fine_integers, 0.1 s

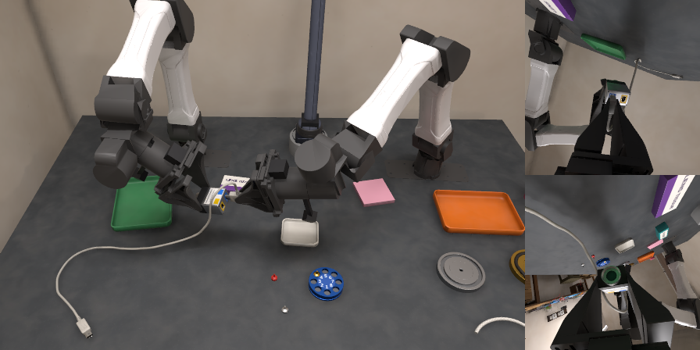R 330 -212 126, 3 78 -62, -96 21 21, 44. L 335 -130 136, -16 -95 -25, 98 -12 -18, 9. Camera 918 -33 725, -74 -7 -67, -9 100 0
33013,-21162,12601,-14268,19620,9177,4351,33494,-12986,13606,14351,14632,-12983,937

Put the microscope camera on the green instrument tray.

33054,-21204,12601,-14289,19650,9130,3350,33658,-13159,13697,15064,14626,-12922,0
